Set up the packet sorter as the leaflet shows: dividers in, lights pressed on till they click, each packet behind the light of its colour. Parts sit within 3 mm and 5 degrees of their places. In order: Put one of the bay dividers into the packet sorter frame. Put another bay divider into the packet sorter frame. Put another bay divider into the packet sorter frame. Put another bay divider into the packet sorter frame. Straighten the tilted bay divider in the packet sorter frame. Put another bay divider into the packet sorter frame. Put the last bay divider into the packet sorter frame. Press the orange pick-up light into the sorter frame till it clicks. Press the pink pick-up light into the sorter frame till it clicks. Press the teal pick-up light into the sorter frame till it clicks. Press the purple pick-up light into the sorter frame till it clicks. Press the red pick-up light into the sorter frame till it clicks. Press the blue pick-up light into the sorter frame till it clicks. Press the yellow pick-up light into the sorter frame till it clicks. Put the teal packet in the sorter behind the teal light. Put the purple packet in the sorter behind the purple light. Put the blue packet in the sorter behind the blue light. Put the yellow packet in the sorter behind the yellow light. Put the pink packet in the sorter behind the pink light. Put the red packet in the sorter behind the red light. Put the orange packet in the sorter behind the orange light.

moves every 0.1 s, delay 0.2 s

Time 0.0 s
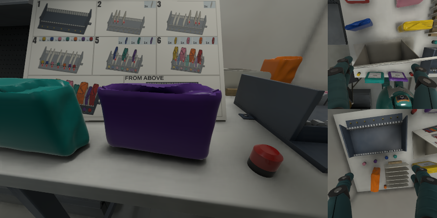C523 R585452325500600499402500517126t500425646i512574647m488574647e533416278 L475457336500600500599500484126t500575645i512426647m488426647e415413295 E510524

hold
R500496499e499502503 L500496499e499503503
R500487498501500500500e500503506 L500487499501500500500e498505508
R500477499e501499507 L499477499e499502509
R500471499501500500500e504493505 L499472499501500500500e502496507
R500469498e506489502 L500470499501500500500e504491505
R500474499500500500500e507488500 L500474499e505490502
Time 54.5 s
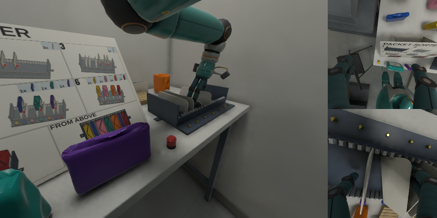C523 R532536360483598506446496416110t500436646i512563647m488563647e485476309 L397461268500600500570500572126t500575645i512426647m488426647e395432199 E455524

R503492502506502496500
R504491503507502495500
R504491503508502495500
R504490503509502494500
R505489503510502493500
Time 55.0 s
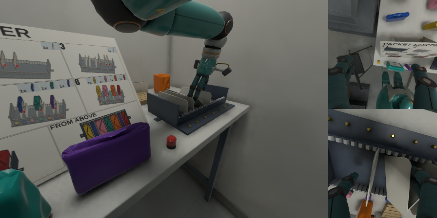C523 R534532362490598517444508418110t500436646i512563647m488563647e483476306 L397461268500600500570500572126t500575645i512426647m488426647e395432199 E455524

R505490503511502492500
R504490503511503492500
R503491502510503493500
R503492501509502494500
R502494500508502495500
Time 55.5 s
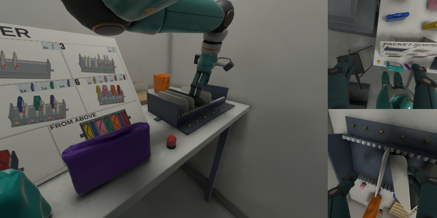C523 R536527364503593536443531424110t500436646i512563647m488563647e478478297 L397461268500600500570500572126t500575645i512426647m488426647e395432199 E455524

R501495500506501496500
R501497500504501497500
hold
R500500500
hold
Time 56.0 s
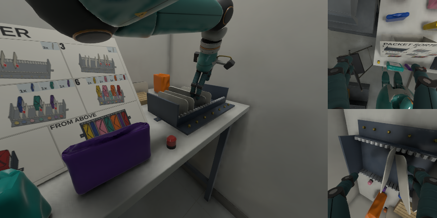C523 R537524364511588546444544430110t500436646i512563647m488563647e475482290 L397461268500600500570500572126t500575645i512426647m488426647e395432199 E455524

hold
R499500502502497499500t500508500i500492500m500492500
R498500503503495498500t500512500i500488500m500488500
R497501501503495498500i500488500m500488500
R496502498504495498500t500506500i500488500m500488500
R495502497504494497500t500504500i500488500m500488500
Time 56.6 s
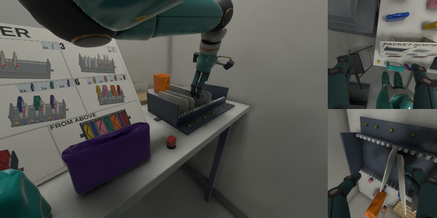C523 R537524365510587549448547428093t500445646i512554647m488555647e475483289 L397461268500600500570500572126t500575645i512426647m488426647e395432199 E455524

R495502497504495497500t500504500i500488500m500488500e498505488
R496502496504497498500t500507500i500488500m500488500
R497503495503499499500t500508500i500488500m500488500
R498503495t500509500i500488500m500488500
R497503496t500509500i500488500m500488500
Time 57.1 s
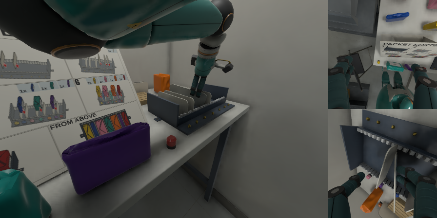C523 R534525363510582556456554428067t500453646i512537647m488537647e474486282 L397461268500600500569500572126t500575645i512426647m488426647e395432199 E455524

R497504496t500511500i500488500m500488500
R496504495t500512500i500488500m500488500
R496504495t500513500i500494500m500495500
R497504495t500513500i500494500m500494500
R497504496499500500500t500513500
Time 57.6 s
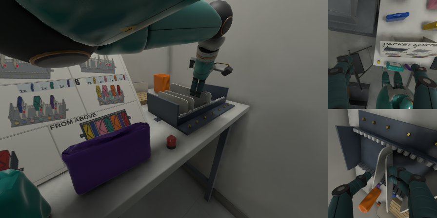C523 R533527361510582556456554429034t500469646i512520647m488520647e474488278 L397461268500600500570500572126t500575645i512426647m488426647e395432199 E455524

R497504496498500501500t500507497i500492498m500492498
R497503496496499502500t500504500i500498500m500498500
R498503497495499503500t500502500
R499502499495499503500
R500501500494499503500i500501500
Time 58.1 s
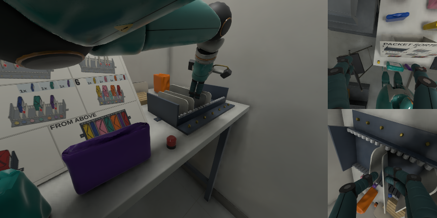C523 R531529358508584553455551426014t500482645i512513646m488514646e473489276 L397461268500600500570500572126t500575645i512426647m488426647e395432199 E455524

R501500501495499502500
R500500501497499501500
hold
R500500500
hold
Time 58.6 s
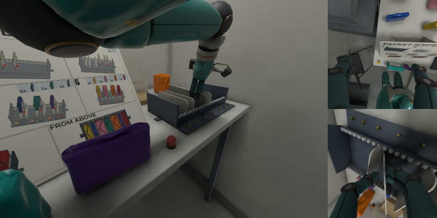C523 R531529358504588546455543422014t500484645i512515647m488514647e474486282 L397461268500600500570500572126t500575645i512426647m488426647e395432199 E455524

hold
R499501499499500501500t500505500i500495500m500494500
R498501499498499501500
R498501499497499501500t500505500i500495500m500494500
R499500499497500501500t500505500i500495500m500494500
R500500499t500505500i500495500m500494500
Rt500505500i500495500m500498499
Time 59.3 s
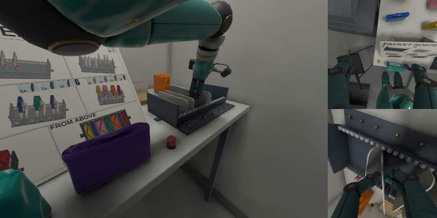C523 R531530358503590544455540420005t500488646i512510647m488510647e474485283 L397461268500600500570500572126t500575645i512426647m488426647e395432199 E455524

Rt500510495i500492496m500491495
R500500500t500521487i500485491m500483490
R499495498t500528481i500478487m500476486
R498488496m500477487
R498483495498501501500e497484501
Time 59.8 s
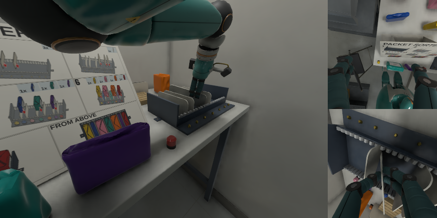C523 R531530357502590543454539420000t500492645i512507646m488507646e474485284 L397461268500600500570500572126t500575645i512426647m488426647e395432199 E455524

R498482495496502502500t500526483e497479505
R497481497492506503500
R497482498487509504500
R498484501484511504500
R499489503483513502500
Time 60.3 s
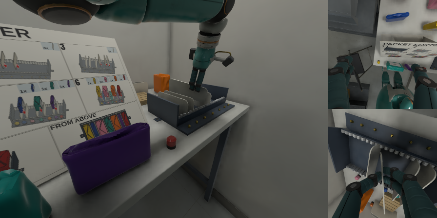C523 R529522355502593537450533420000t500493644i512507646m488506646e473477285 L397461268500600500570500572126t500575645i512426647m488426647e395432199 E455524

R500493505483514501500
R499495505484513500500
R499497505485512499500
R500499505487511499500
R500502503492507499500
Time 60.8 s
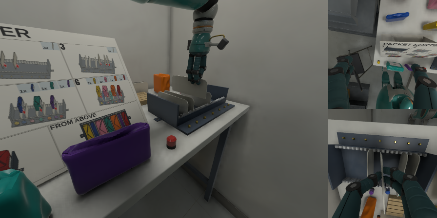C523 R529516356504600507431507428000t500493644i512507646m488506646e477467297 L397461268500600500570500572126t500575645i512426647m488426647e395432199 E455524

R500502501497503500500
R500501500
hold
hold
R500505501499500503500
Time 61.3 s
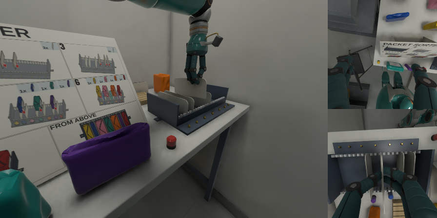C523 R529516357505600493423500436000t500493644i512507646m488506646e480466303 L397461268500600500569500572126t500575645i512426647m488426647e395432199 E455524

R500509501498501505500
R500508501
R499506501
R500507500
R500510500
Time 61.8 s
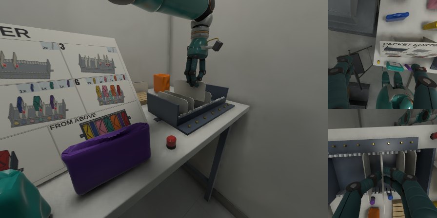C523 R528519357501600491423495436000t500493644i512507646m488506646e481466305 L397461268500600500570500572126t500575645i512426647m488426647e395432199 E455524

R499509501
R498507502
R499508501502500502500
R500511499503500503500
R502513498504500503500
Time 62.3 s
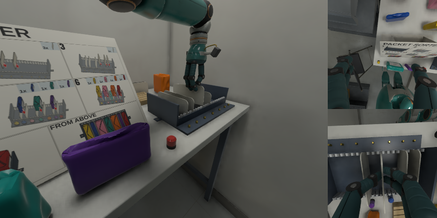C523 R528524358501600491423495436000t500493644i512506646m488506646e482469305 L397461268500600500570500572126t500575645i512426647m488426647e395432199 E455524

R503513497504500503500
R502510497503500502500
R501507499502500501500
R501505500501500501500
R500503500
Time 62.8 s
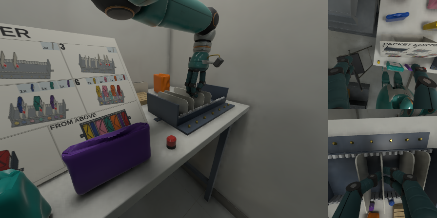C523 R529530356496600497423495436000t500493644i512506646m488506646e481472304 L397461268500600500570500572126t500575645i512426647m488426647e395432199 E455524

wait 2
R500501500
hold
Rt500520489i500483492m500482491
Rt500507497i500494498m500493498
R500500500t500499500i500501500m500501500
Rt500498500i500502500m500502500
R500498500t500497500i500503500m500503500
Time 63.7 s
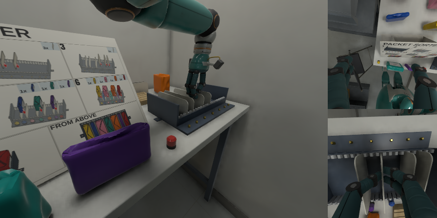C523 R529531356495600498423495436000t500492645i512507646m488507647e481472304 L397461268500600500570500572126t500575645i512426647m488426647e395432199 E455524

R498486501t500497500i500504500m500504500
R495470504t500495500i500504500m500505500
R486458512501500499500t500497500i500504500
R476455520501500498500
R465462529501500497500t500499500
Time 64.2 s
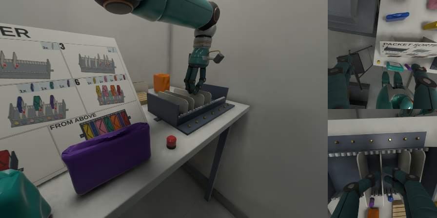C523 R528524357495600498423495436007t500487645i512511646m488511647e481468304 L397461268500600500570500572126t500575645i512426647m488426647e395432199 E455524

R459472534501500497500
R464481530
R473487522501500499500
R486493512
hold
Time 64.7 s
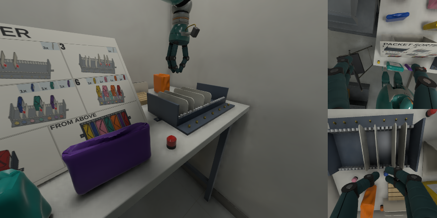C523 R511506371500600499423499436012t500485645i512514646m488514647e482459305 L397461268500600500569500572126t500575645i512426647m488426647e395432199 E455524

hold
R500501500500500500500
hold
hold
hold
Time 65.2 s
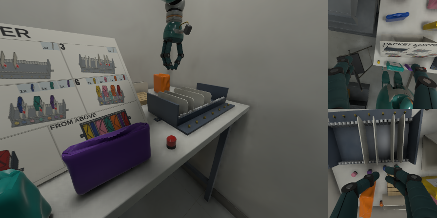C523 R507505374501600500423500436012t500485645i512514646m488514647e482458306 L397461268500600500570500572126t500575645i512426647m488426647e395432199 E455524

B500497503
B499492509
B499486517
B498481523
B498476528
B498472533
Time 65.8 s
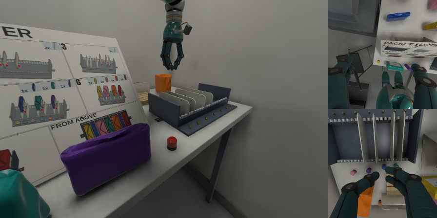C523 R507505374501600500423500436012t500485645i512514646m488514647e482459306 L397461268500600500570500572126t500575645i512426647m488426647e395432199 E455524

B498469538
B498466541
B498464542
B497463543
B497464543
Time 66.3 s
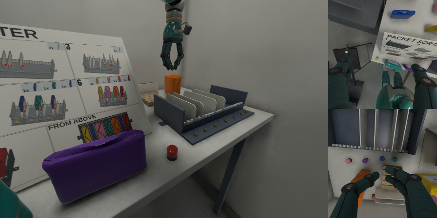C523 R507505374501600500423500436012t500485645i512514646m488514647e482459306 L397461268500600500570500572126t500575645i512426647m488426647e395432199 E455524

B498465542
B498467539
B498470536
B498473532
B498477527
